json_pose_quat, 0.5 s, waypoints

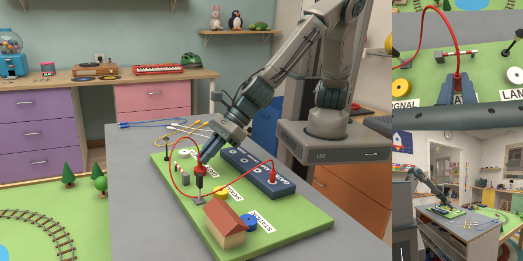R 393 -529 848, 20 -66 -73, -95 -31 2, 12. Base. Camera 1051 -601 1187, -93 8 -37, 8 100 0
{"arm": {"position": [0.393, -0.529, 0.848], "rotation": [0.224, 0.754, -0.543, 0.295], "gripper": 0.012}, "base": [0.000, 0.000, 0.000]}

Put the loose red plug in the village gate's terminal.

{"arm": {"position": [0.392, -0.528, 0.830], "rotation": [0.223, 0.755, -0.544, 0.290], "gripper": 0.000}}
